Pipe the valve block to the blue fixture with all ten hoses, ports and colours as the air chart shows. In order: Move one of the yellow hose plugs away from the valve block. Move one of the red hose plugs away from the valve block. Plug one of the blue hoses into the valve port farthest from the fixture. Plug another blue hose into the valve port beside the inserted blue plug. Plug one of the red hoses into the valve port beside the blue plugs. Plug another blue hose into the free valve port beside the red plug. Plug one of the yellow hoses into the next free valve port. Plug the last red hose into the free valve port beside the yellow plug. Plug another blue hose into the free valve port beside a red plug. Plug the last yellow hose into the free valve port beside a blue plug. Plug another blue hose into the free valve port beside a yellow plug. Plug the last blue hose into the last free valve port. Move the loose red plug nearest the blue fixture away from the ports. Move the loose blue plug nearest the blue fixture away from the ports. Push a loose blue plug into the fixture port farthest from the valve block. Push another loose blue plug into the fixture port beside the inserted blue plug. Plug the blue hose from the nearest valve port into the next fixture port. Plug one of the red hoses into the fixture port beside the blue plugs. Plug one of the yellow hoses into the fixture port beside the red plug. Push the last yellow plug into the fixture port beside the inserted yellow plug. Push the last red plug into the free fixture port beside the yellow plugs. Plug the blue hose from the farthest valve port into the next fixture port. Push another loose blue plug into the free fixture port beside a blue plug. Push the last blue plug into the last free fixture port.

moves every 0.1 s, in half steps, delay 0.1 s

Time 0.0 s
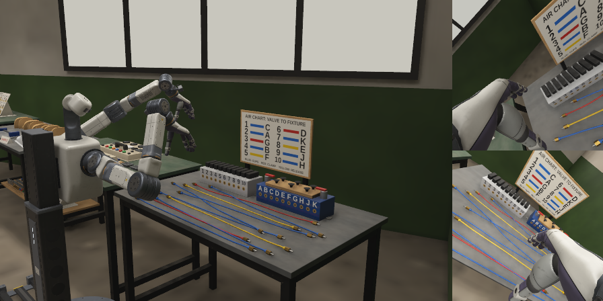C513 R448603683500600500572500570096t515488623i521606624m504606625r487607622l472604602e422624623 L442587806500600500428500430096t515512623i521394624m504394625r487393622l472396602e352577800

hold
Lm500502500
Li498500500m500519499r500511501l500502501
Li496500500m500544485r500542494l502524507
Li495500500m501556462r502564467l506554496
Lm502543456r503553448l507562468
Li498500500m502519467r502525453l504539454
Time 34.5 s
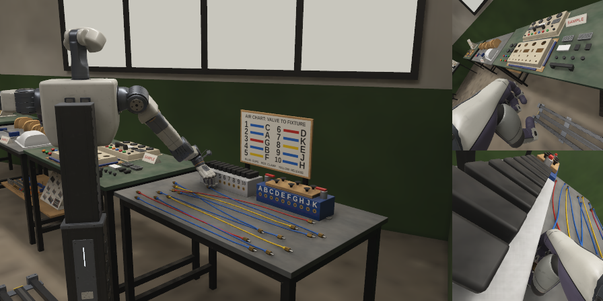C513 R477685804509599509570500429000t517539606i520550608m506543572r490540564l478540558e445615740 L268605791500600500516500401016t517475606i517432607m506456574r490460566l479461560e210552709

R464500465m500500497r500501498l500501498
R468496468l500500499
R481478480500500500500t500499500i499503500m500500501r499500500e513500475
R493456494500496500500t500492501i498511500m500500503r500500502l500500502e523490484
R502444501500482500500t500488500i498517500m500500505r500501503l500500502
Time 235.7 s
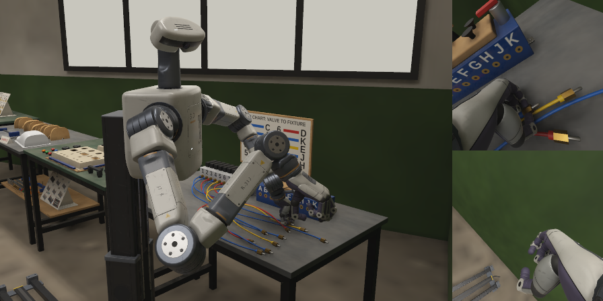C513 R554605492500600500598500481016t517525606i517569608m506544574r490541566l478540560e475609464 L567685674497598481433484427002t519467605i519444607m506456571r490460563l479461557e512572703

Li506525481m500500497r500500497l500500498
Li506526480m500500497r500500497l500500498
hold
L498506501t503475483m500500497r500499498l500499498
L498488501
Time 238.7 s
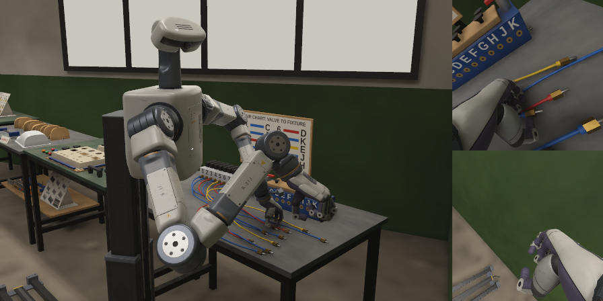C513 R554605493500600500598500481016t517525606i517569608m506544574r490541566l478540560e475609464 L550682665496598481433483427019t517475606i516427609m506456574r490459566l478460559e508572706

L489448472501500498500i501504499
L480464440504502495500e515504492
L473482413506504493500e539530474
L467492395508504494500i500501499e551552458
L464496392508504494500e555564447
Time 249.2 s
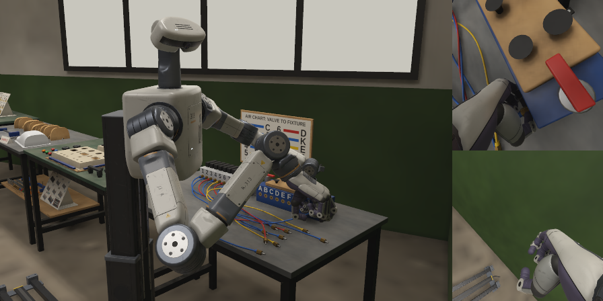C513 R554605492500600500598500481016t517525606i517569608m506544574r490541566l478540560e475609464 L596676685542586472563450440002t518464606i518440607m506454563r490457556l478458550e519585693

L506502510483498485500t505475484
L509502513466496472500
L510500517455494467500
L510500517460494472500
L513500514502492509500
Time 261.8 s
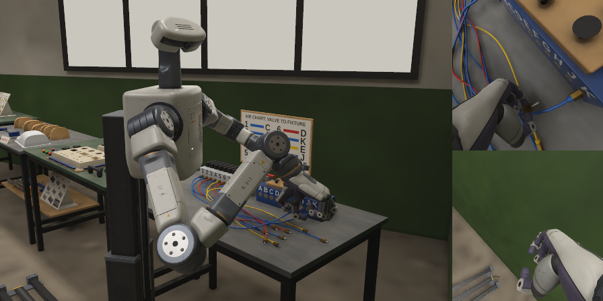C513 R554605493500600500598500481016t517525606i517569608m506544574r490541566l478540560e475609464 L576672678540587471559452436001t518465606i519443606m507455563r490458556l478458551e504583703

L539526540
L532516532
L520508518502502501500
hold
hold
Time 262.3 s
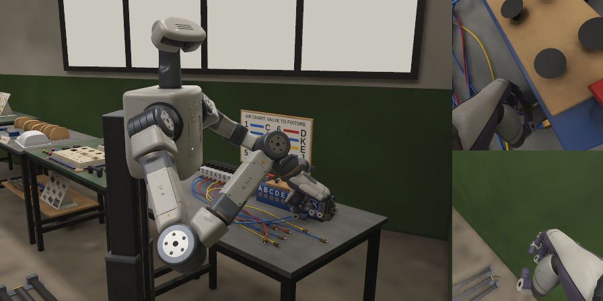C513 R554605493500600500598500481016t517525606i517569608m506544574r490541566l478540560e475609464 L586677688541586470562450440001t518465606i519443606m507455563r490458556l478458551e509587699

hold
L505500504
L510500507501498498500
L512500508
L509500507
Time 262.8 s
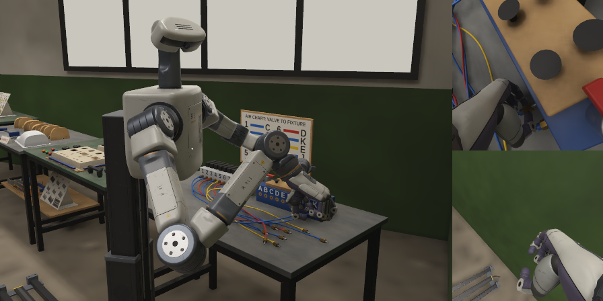C513 R554605493500600500598500481016t517525606i517569608m506544574r490541566l478540560e475609464 L587677689542586471562450440001t518465606i519443606m507455563r490458556l478458551e509588698

L509500507499498502500
L510498507499496502500
L509498507
hold
hold
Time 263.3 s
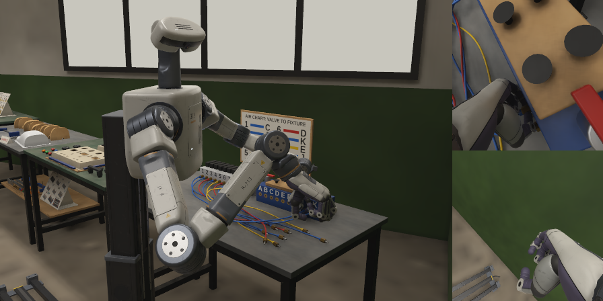C513 R554605492500600500598500481016t517525606i517569608m506544574r490541566l478540560e475609464 L589677690541586472564450441001t517465606i519442606m507455563r490458556l478458551e511589697

L508498509483498487500e485486517
L511498512465496471500t505476482i505523485r499499500
L512496516456494465500
L510496515461494470500
L513496514502494509500
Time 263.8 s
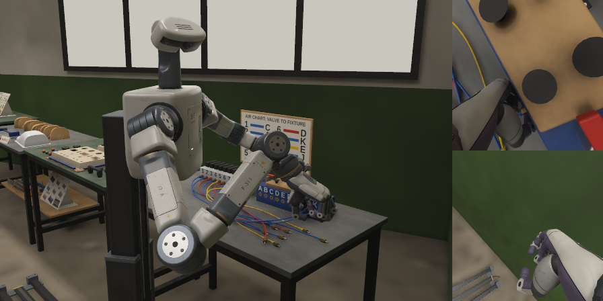C513 R554605492500600500598500481016t517525606i517569608m506544574r490541566l478540560e475609464 L590676690555571457556430455001t517465606i519442607m507455563r490457556l478458551e505586701

L515498513536494541500
L516498511510494515500
L513496512467496470500
L508496517487500486500i506524482
L508496517534502528500
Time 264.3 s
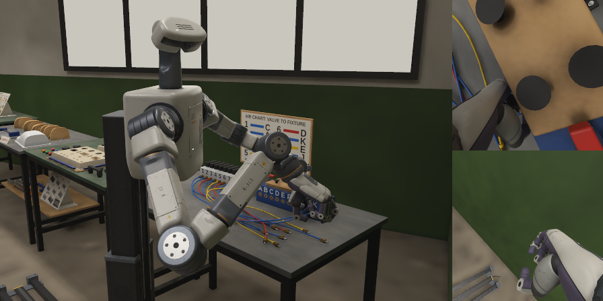C513 R554605492500600500598500481016t517525606i517569608m506544574r490541566l478540560e475609464 L591676691556570455559429462000t515463604i518441608m507455563r489457556l478458551e505587700

L511500513523504515500
L511502512477504471500t507478485i506525480
L508498517466502459500
Lt507480488
hold
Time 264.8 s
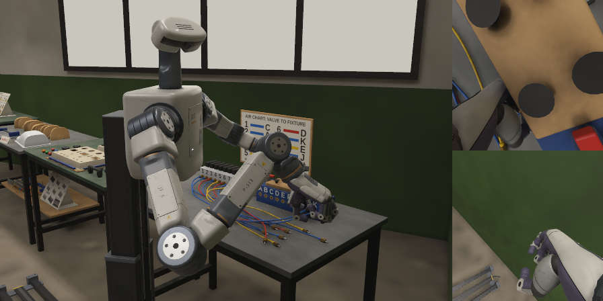C513 R554605492500600500598500481016t517525606i517569608m506544574r490541566l478540560e475609464 L592676691560565453552424462000t515462603i518441609m507455563r489457556l478458551e503587701

hold
hold
L506498510525496530500
L507496510540492551500
L508496509506494514500
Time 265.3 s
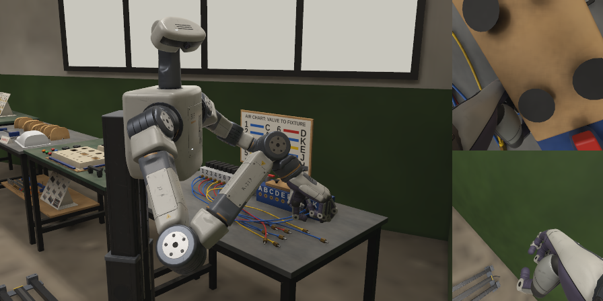C513 R554605492500600500598500481016t517525606i517569608m506544574r490541566l478540560e475609464 L592676692556570456557429459000t515463603i518441609m507455563r489457556l478458551e506588700

L506496510466498467500e458486530
L501496513490506483500t507480489i506525479e481486517
L500500515539510525500
L505502512526508511500
L506504510479504471500
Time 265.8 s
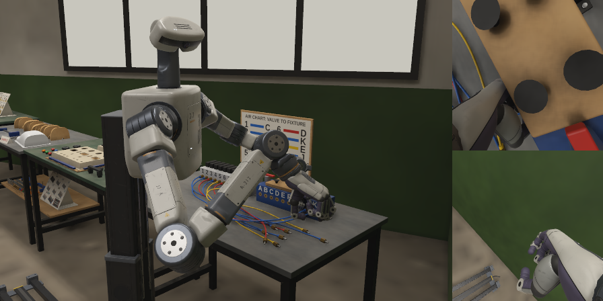C513 R553604493500600500598500480016t517525606i517569608m506544574r490541566l478540560e475609464 L592676692550577461561437453000t515463603i518442609m507455563r489457556l478458551e510587698

L502500513465502461500
L504500516483500479500
L506500514
Lt507478487
hold
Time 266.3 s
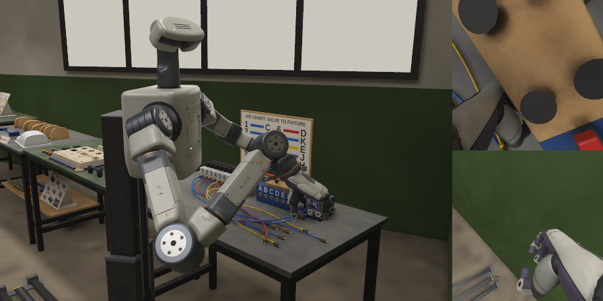C513 R553605493500600500598500481016t517525606i517569608m506544574r490541566l478540560e475609464 L592676692561562451548422461001t516464604i518442608m507455563r489457556l478458551e503587702

L502500509501502498500
L497498503501502496500
L494498500503502497500
L491500495502504499500
L491500495
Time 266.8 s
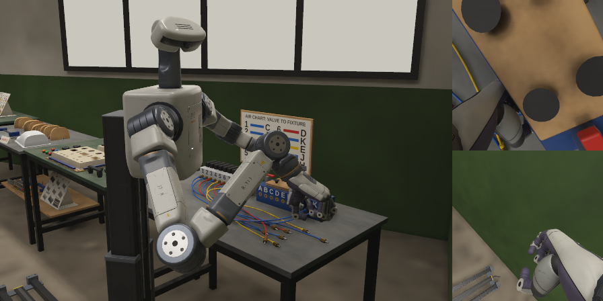C513 R554605493500600500598500481016t517525606i517569608m506544574r490541566l478540560e475609464 L592676692562562452546421459001t517464604i519442608m507455563r489457556l478458551e502586703

hold
L490500497
hold
L492500498
L497500503501498504500
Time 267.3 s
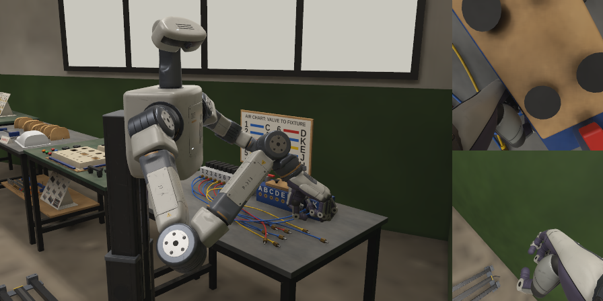C513 R554605493500600500598500481016t517525606i517569608m506544574r490541566l478540560e475609464 L591676691561562451545421458001t519465605i519442608m507455563r489457556l478458551e501585703

L502500507504498507500
L506500510511496513500
L507500510517496519500
L504500507518500518500
L499500504512502508500t505481490i505521483
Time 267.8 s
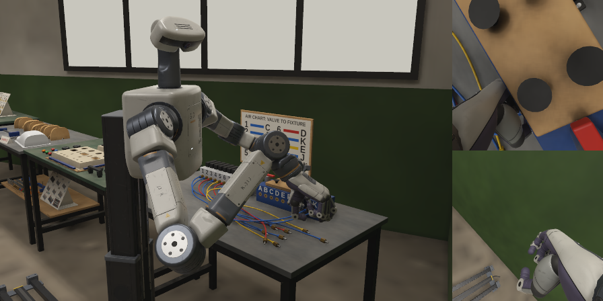C513 R554605492500600500598500481016t517525606i517569608m506544574r490541566l478540560e475609464 L592676692555572457554431452001t517464604i518442608m507455563r489457556l478458551e505587701

L498500501t502492497i502510494
L497498503t500501500i500500501
Lt500503500i500498500
Lt500504499i500496499
Lt500510501i499490498m500501504r500501502l500501503
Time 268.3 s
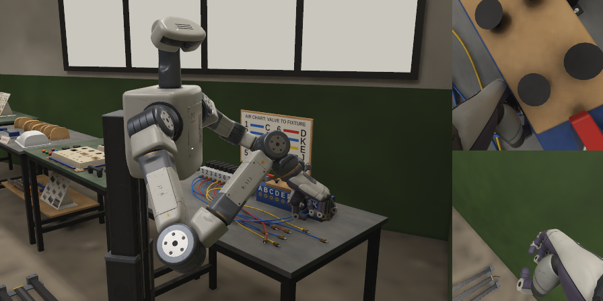C513 R554605493500600500598500481016t517525606i517569608m506544574r490541566l478540560e475609464 L591676692553575460555434449005t517467605i518440609m507455563r489457556l478458551e506586701

Lt499511502i498489499m500500506r500502506
Lt500505501i499494500m500500506r500501505l501502506
Lm500500506l501501503
Lm500501505r500500502l500500503
L498498501t500499500m500501504r500500502l500500502
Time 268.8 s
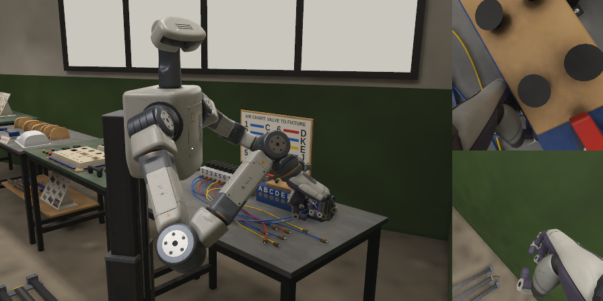C513 R554605493500600500598500481016t517525606i517569608m506544574r490541566l478540560e475609464 L591676692553575460555434449017t517476606i517431607m507456571r490459562l478460556e506586701

L484484504502502501500
L472470504502504501500r500500502
L468464495506514500500l501500501
L472466480513528498500r500500502
L478468467519540497500r500501501
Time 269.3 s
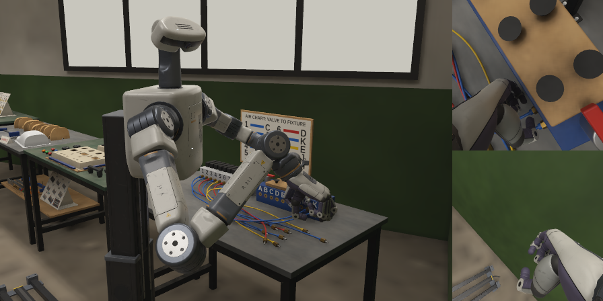C513 R554605493500600500598500481016t517525606i517569608m506544574r490541566l478540560e475609464 L585670692550576459551436443016t517475606i517431607m507456574r490459564l478460558e502580705

L482470460521546498500l500501501
L486472454523550498500r500501501
L491478452524550496500
L498486448524550496500
L506496443523550498500
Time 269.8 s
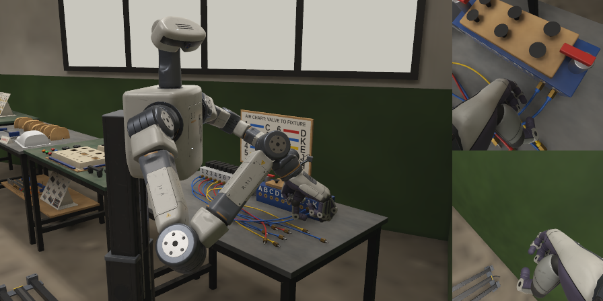C513 R554605493500600500598500481016t517525606i517569608m506544574r490541566l478540560e475609464 L581663680534584458517450415016t517475606i517431607m507456574r490460566l478461559e500574708

L513504439523550498500
L517510438524550496500e527528479
L518512437524550496500
L518510437524550496500
L519512435524550496500
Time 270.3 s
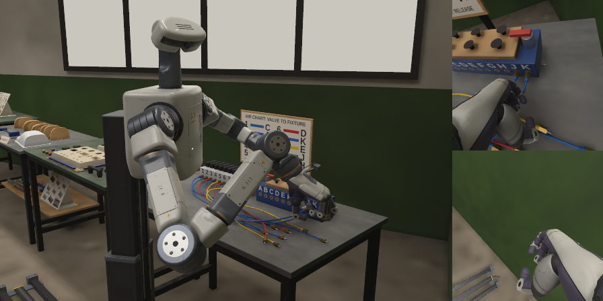C513 R554605493500600500598500481016t517525606i517569608m506544574r490541566l478540560e475609464 L584665664517592465474470408016t517475606i517431607m507456574r490460566l478461559e506581703

L518512437524548496500
L519512435524550496500
L518512437524550496500
L517512440522546496500
L513512446519542497500
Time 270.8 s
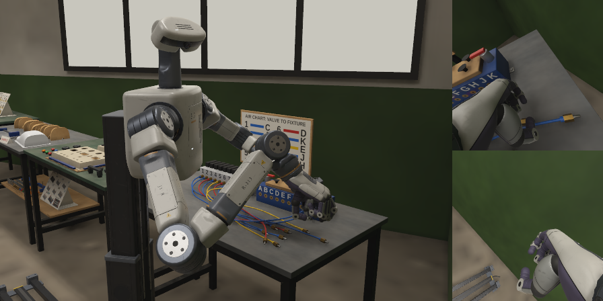C513 R554605493500600500598500481016t517525606i517569608m506544574r490541566l478540560e475609464 L588669648507598481434491426016t517475606i517431607m507456574r490460566l478461559e513589695

L511508453518534497500e523510477
L508506465513526498500
L505504481507516498500
L502502492
hold
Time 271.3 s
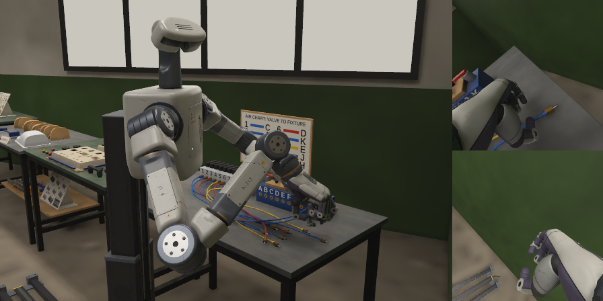C513 R554605493500600500598500481016t517525606i517569608m506544574r490541566l478540560e475609464 L591670639506599491418500443016t517475606i517431607m507456574r490460566l478461559e518593690

hold
L510526486500498500500
L520550472500494500500
L519560468
L515552477500496500500
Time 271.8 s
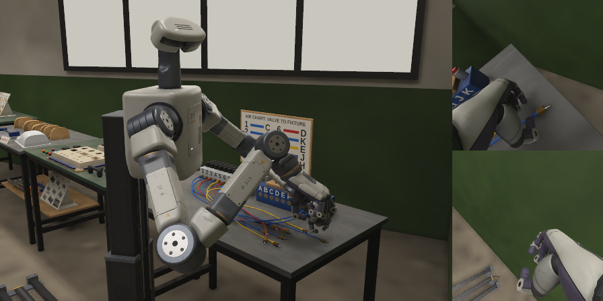C513 R554605493500600500598500481016t517525606i517569608m506544574r490541566l478540560e475609464 L593677635506599491419500441016t517475606i517431607m507456574r490460566l478461559e519597685

L507544490
L501534498t500495500i500505500
L498520501
hold
Li500504501
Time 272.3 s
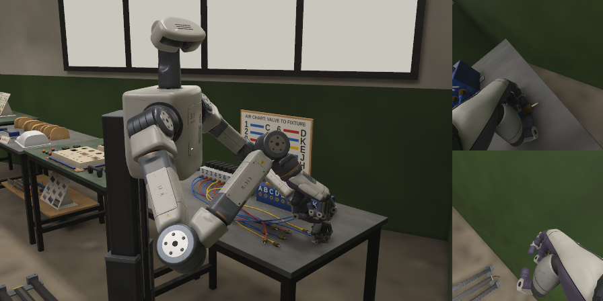C513 R554605493500600500598500481016t517525606i517569608m506544574r490541566l478540560e475609464 L595685633506599491420500440011t517472606i518435607m507456574r490460566l478461559e520602678

Li500504501
Lt500498501i500504501
L500506500t500497500i500505500
Lt500496500i500505500
Lt500499500i500501500
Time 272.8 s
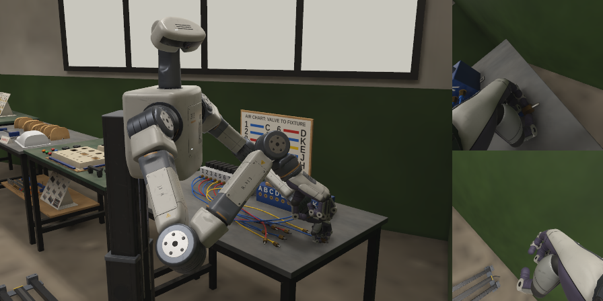C513 R554605493500600500598500481016t517525606i517569608m506544574r490541566l478540560e475609464 L595685633507599491420500440006t517469606i518440608m507456574r490460566l478461559e520602678

Lt501491496i502509495m500500499r500500499l501500499
Lt503481489i504518488m500500497r500500497l501500497
Lt504474483i506524482
Lt504476485i505521485m500500497r500500497
Lt504475485i505522486m500500497r500500497l501499497
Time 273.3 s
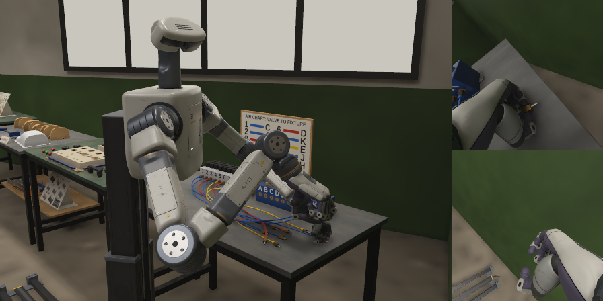C513 R554605493500600500598500481016t517525606i517569608m506544574r490541566l478540560e475609464 L595686633506599491420500440001t518466604i519443605m507456571r490460563l479461557e520603678

Lm500500497
Lm500500497r500500497
Li505523484m500500497r500499497l500500498
hold
Lm500500497r500499497l500500498
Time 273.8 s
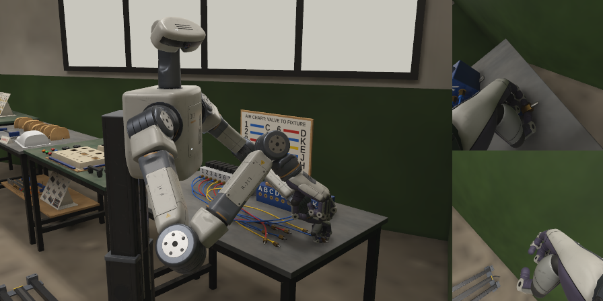C513 R554605493500600500598500481016t517525606i517569608m506544574r490541566l478540560e475609464 L595686633506599491420500440000t518465605i519443606m507456566r490460559l479460553e520603678

hold
L500496500
L500482500m500499498r500499499l500499499
L502464501498492501500e505482512
L500450500494482500500e507480512
L497446503489470501500t504476483r500499499l500499499
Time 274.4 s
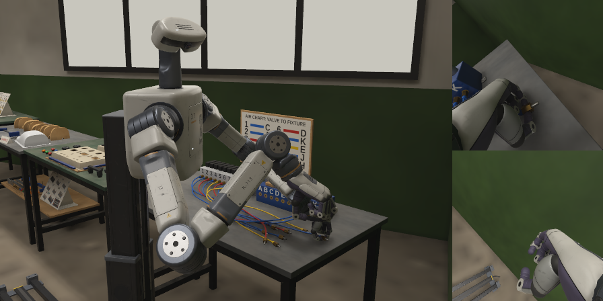C513 R554605493500600500598500481016t517525606i517569608m506544574r490541566l478540560e475609464 L595682633506599491421499439001t518465606i519443606m507455563r490458557l478459551e521601680

L495444511487460502500
L490454528485452502500
L480476548482448503500
L471494565481446503500
L469500572481446503500e471484537
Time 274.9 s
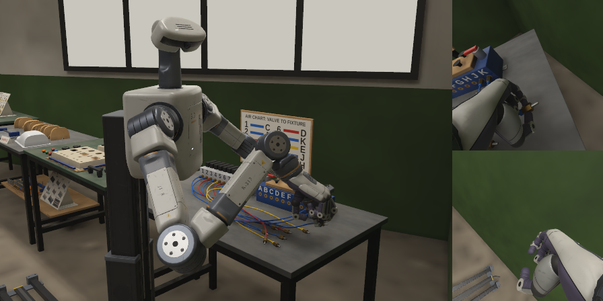C513 R554605493500600500598500481016t517525606i517569608m506544574r490541566l478540560e475609464 L593670638510598481449489415001t518465606i519443606m507455562r490458556l478458550e519598684

L469502572482448503500
L469502572482448503500
L468504570481448503500
L470504570481448501500
L470502570483448501500
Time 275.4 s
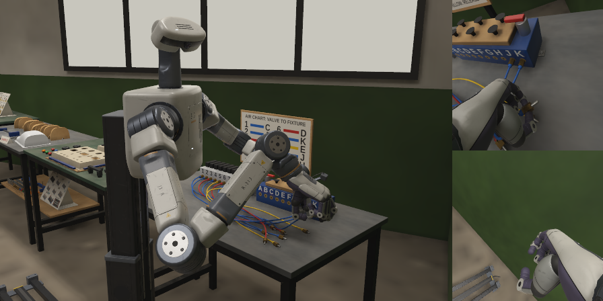C513 R554605493500600500598500481016t517525606i517569608m506544574r490541566l478540560e475609464 L584670657520594471496472404001t519465606i519443606m507455562r490458556l478458550e510594694

L469502572482446503500t502475482i505522485r499499500
L467504572481446503500e472468532
L468504570481448503500
L470502568482450503500
L473504567483452501500
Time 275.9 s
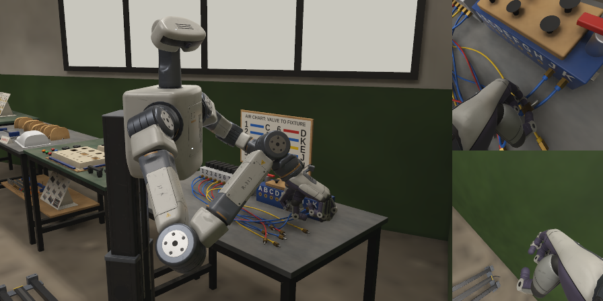C513 R554605493500600500598500481016t517525606i517569608m506544574r490541566l478540560e475609464 L577671676534589469541456420001t519465606i519443606m507455562r489457556l478458550e502587702

L487512561487462502500
L508524554491476502500
L527528545496490501500
L533522536498498501500
L527512522
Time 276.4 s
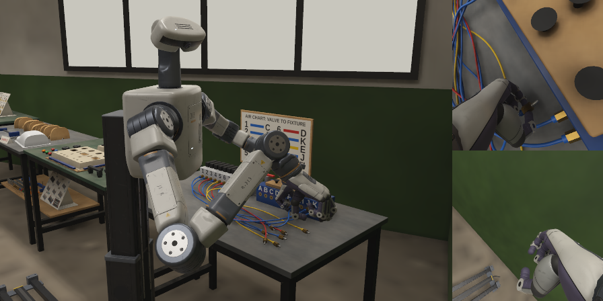C513 R554605493500600500598500481016t517525606i517569608m506544574r490541566l478540560e475609464 L576675692542586471563450441001t519465606i519443606m507455562r489457556l478458550e499586704

L514504510
hold
hold
hold
hold
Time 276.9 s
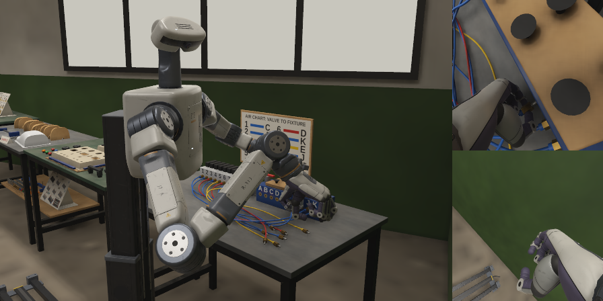C513 R554605493500600500598500481016t517525606i517569608m506544574r490541566l478540560e475609464 L580677695541586470563450441000t519465606i519443606m507455562r489457556l478458550e502588702

hold
hold
hold
hold
hold
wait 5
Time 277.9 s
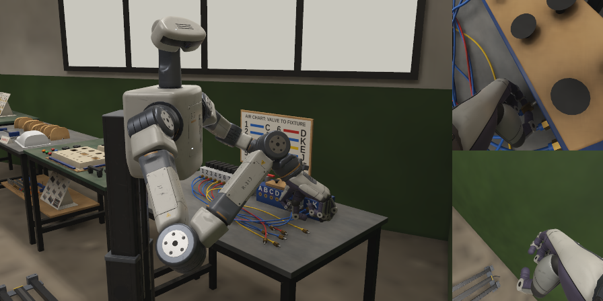C513 R554605493500600500598500481016t517525606i517569608m506544574r490541566l478540560e475609464 L580677695541586470563450441000t519464605i519443606m507455562r489457556l478458550e502588702

hold
hold
hold
hold
hold
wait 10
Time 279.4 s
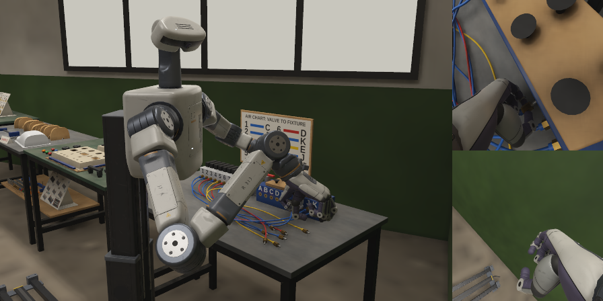C513 R554605493500600500598500481016t517525606i517569608m506544574r490541566l478540560e475609464 L580677695541586470563450441000t519464605i519443606m507455562r489457556l478458550e502588702

L504500501502512499500
L508500502505522497500t501477483
L508498502503518497500
hold
hold
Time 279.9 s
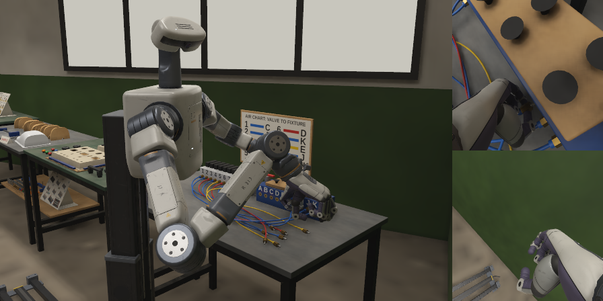C513 R554605493500600500598500481016t517525606i517569608m506544574r490541566l478540560e475609464 L581677695539586468555450433000t517463604i519443607m507455562r489457556l478458550e502588702

hold
Lt504479485i505523483
hold
Lt505480488i506524481
Lt505481490i505521484
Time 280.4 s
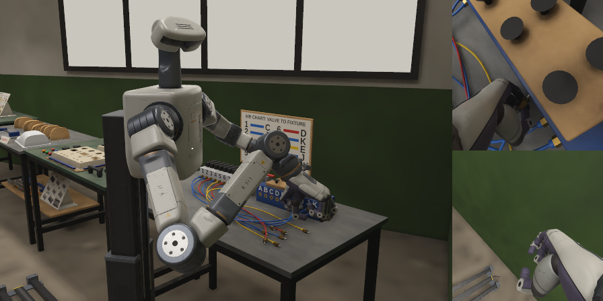C513 R554605493500600500598500481016t517525606i517569608m506544574r490541566l478540560e475609464 L581677695539586468555450433000t517458601i520449605m507455561r489457556l478458550e502588702

Lt504483490i503516489m500500501r500500499
L498500499t504484492i503515490
L483494485t504483490i504516488
L468484468t504482489m500500501
L471478450504512499500t502494497i501505496m500500503r500500502l501500502
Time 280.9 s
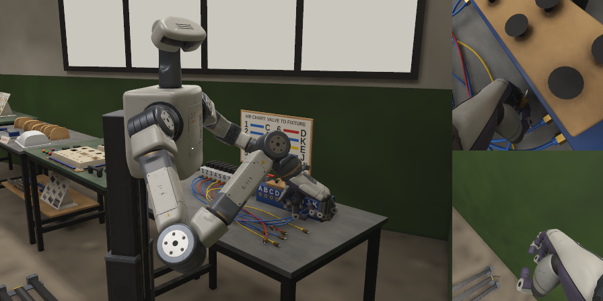C513 R554605493500600500598500481016t517525606i517569608m506544574r490541566l478540560e475609464 L579676693539586468555450433000t517456605i520451607m507455561r490457555l478458550e501587703

L483476437511528499500t502496499i501503498m500501505r500501503l501501503
L503484432515542498500t503494498i501505497m500501506r500501504l501501504
L520496435517548499500t505482487i504518485m500501503r500501502l500501502
L529502435519552499500t505482488m500500499r500500499l500499499
L529502435519554497500t505482487r500499497l500499498e530522475
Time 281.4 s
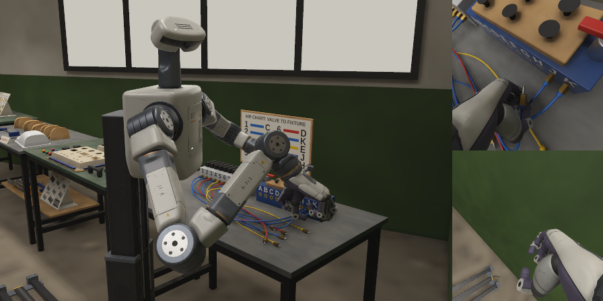C513 R554605493500600500598500481016t517525606i517569608m506544574r490541566l478540560e475609464 L578672677530590467530459414000t515457606i520450608m507456566r490458559l478460554e501587703

L527502435519554497500t505486491i503515489m500500497
L526502437519552497500t505488492i503513490m500499498r500499498l500499498
L527502433519554497500t505487491i503514489
L527502435519554497500t505487492i503513490
L526502437518552497500t506485490i504515488
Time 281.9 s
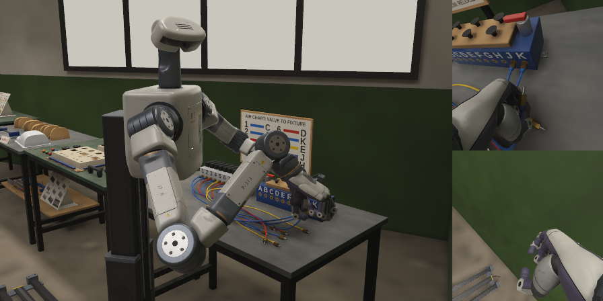C513 R554605493500600500598500481016t517525606i517569608m506544574r490541566l478540560e475609464 L585673659516595473482476405000t514457606i520450608m507455563r490457556l478458551e508593695

L527502435518552495500t506484490i504516488
L525502434520552495500t505487492i503513490m500500499r500500499
L525500434519552497500e531508471
L526502437518550497500i503513490
L525504441518548497500
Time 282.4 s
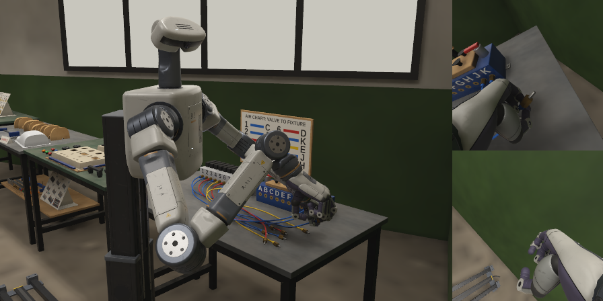C513 R554605493500600500598500481016t517525606i517569608m506544574r490541566l478540560e475609464 L591673642508598484438492422000t514457606i519451608m507455562r490457555l478458550e515597688

L517516453513538498500t503500500i500499499m500501503r500501502l501501502
L514526466509526498500m499501506r500502505l501502505
L507534481504516499500t504496498i501503497m499501508r500502507l501502506
L502534492t507477483i505520482m500500504r500501503l501501503
L500534500t507474479i506524478m500500499r500499499l500499499
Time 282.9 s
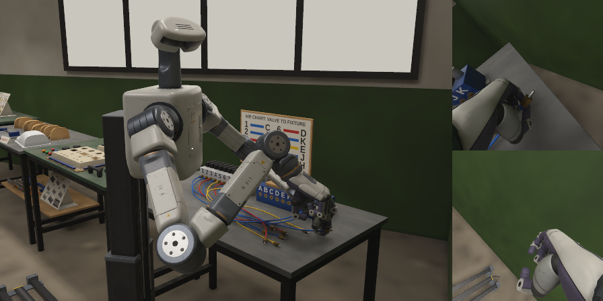C513 R554605493500600500598500481016t517525606i517569608m506544574r490541566l478540560e475609464 L595680633506599492420500440000t515458606i520449608m506456568r490459561l479460555e520601681

L501532498t507476481m500500498r500500498l500500498
L500522500t506483488i504517485r500500499l500500499
Lt503500498i500498496m500500502r500500502l501501503
Lt502519500i498481499m500502505r500500502l501501504
Lt501522502i497478500m500500508r500502504l500500503
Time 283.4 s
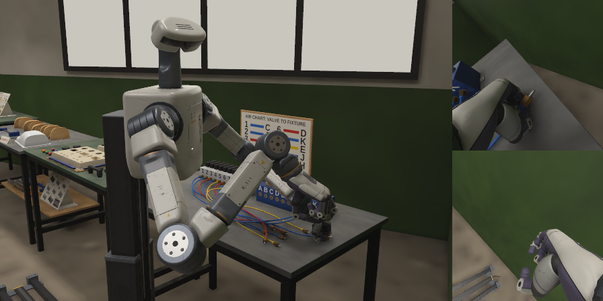C513 R554605493500600500598500481016t517525606i517569608m506544574r490541566l478540560e475609464 L595685633506599491420500440000t515457605i519448607m506456567r490459561l479460555e519603678

Lt501521502i498481501m500500507r500502504l500500502
L500500500i498489500l500500502
Li499496500m500500501r500500502
Li499500500r500499501
L500484500i500502500r500499501
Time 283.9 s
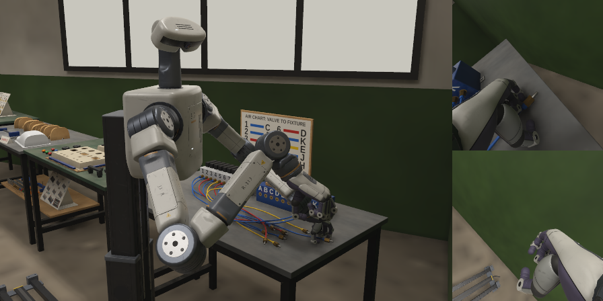C513 R554605493500600500598500481016t517525606i517569608m506544574r490541566l478540560e475609464 L595685633506599491420500440024t517480607i516424607m506457575r490461565l479461559e519603678

L498466501t500496500i500503500e504482516
L493452510t501495500i501505500e501472527
L486450521
L482452526t500500499i500502500m500500499
L480460526t500493497i501508497m500500497r500500498l500500499
